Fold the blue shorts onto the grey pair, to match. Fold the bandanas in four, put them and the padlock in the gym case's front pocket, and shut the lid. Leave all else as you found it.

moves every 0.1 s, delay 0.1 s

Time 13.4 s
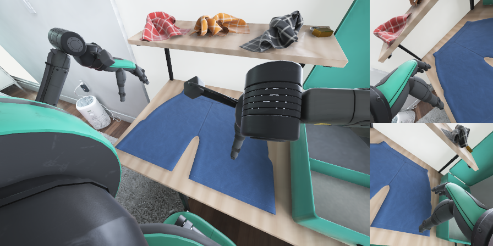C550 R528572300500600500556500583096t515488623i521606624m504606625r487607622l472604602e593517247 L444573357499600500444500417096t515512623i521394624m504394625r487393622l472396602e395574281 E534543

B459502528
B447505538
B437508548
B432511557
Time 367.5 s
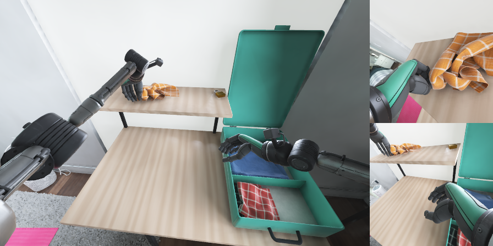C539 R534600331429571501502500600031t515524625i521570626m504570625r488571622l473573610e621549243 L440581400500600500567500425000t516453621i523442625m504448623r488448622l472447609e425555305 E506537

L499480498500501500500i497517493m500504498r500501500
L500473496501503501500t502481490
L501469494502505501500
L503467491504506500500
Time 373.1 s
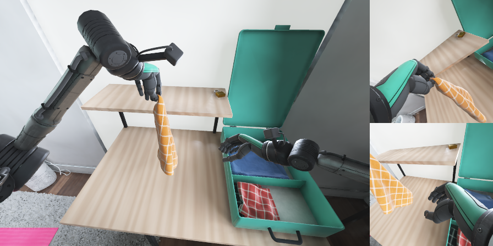C539 R534600331429571501502500600031t515524625i521570626m504570625r488571622l473573610e621549242 L473551345502599517489517402000t515452621i521442625m504448623r488449622l472447609e406561294 E506537

hold
hold
hold
hold
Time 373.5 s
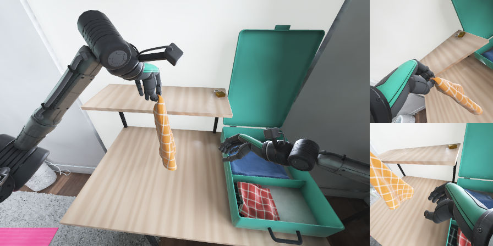C539 R534600331429571501502500600031t515524625i521570626m504570625r488571622l473573610e621549242 L473551345502599517489517402000t515452621i521442625m504448623r488449622l472447609e406561294 E506537

hold
hold
hold
hold
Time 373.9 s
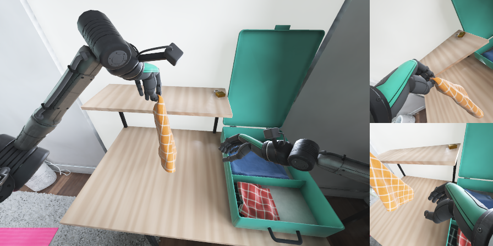C539 R534600331429571501502500600031t515524625i521570626m504570625r488571622l473573610e621549242 L473551345502599517489517402000t515452621i521442625m504448623r488449622l472447609e406561294 E506537

hold
hold
hold
hold
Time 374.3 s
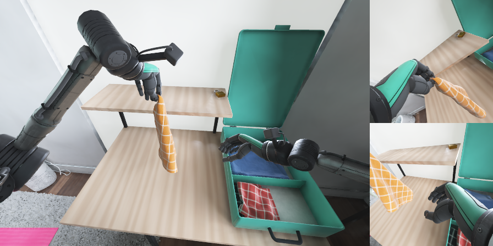C539 R534600331429571501502500600031t515524625i521570626m504570625r488571622l473573610e621549242 L473551345502599517489517402000t515452621i521442625m504448623r488449622l472447609e406561294 E506537

hold
hold
hold
hold
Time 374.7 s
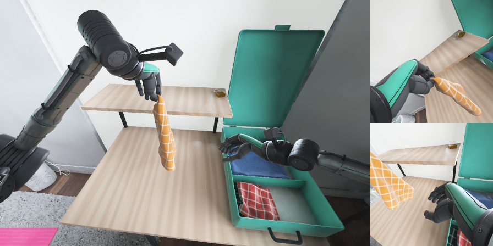C539 R534600331429571501502500600031t515524625i521570626m504570625r488571622l473573610e621549242 L473551345502599517489517402000t515452621i521442625m504448623r488449622l472447609e406561294 E506537

hold
hold
hold
hold
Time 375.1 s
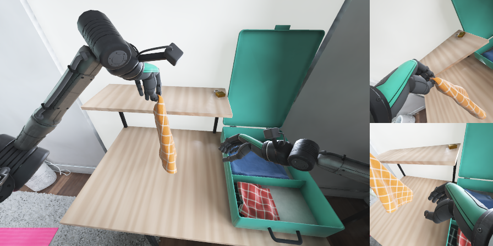C539 R534600331429571501502500600031t515524625i521570626m504570625r488571622l473573610e621549242 L473551345502599517489517402000t515452621i521442625m504448623r488449622l472447609e406561294 E506537

hold
hold
hold
hold
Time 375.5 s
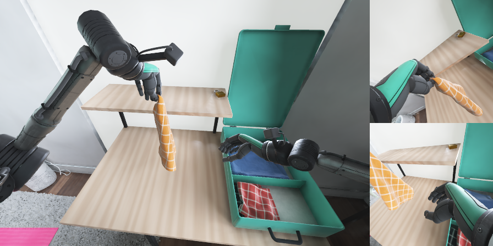C539 R534600331429571501502500600031t515524625i521570626m504570625r488571622l473573610e621549242 L473551345502599517489517402000t515452621i521442625m504448623r488449622l472447609e406561294 E506537

hold
hold
hold
hold
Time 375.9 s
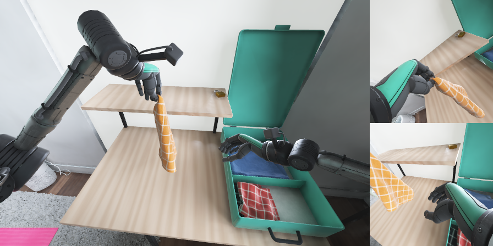C539 R534600331429571501502500600031t515524625i521570626m504570625r488571622l473573610e621549242 L473551345502599517489517402000t515452621i521442625m504448623r488449622l472447609e406561294 E506537

hold
hold
hold
hold
